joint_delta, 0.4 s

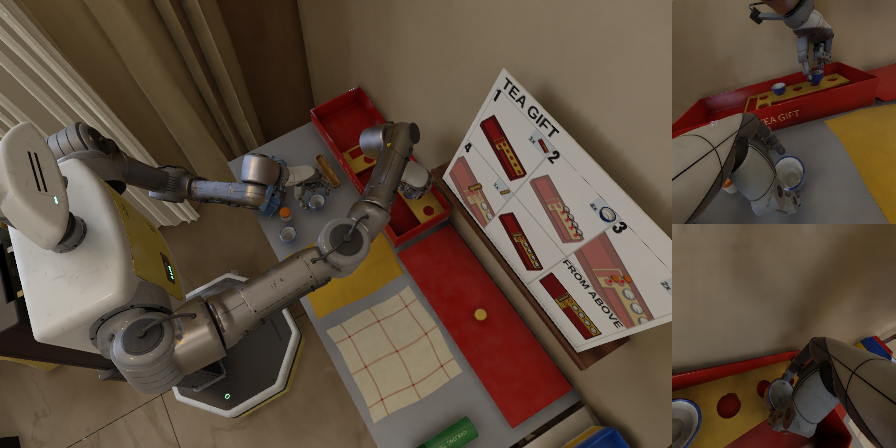R joints 77 12 -67 41 -141 87 -84, 772 -44 81, -2 0 -100, 62 -79 -1, 27, tips 13 19 134, 17 76 135, 7 49 68, -11 46 60. L joints 8 18 -38 123 -2 -81 63, 525 90 39, 6 -34 -94, -98 -18 0, 37, tips 13 -14 134, 16 -88 135, 7 -47 80, -11 -44 71. Torso joints 760. Base. Camera 364 -469 1169, 14 37 -92, 88 -48 -6

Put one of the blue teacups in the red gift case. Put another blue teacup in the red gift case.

R520462485392514438465485t498515497i502485497m500499501r500500500 L497504494494497512506501t500500500i500500500m500500500r500500500 B500500500
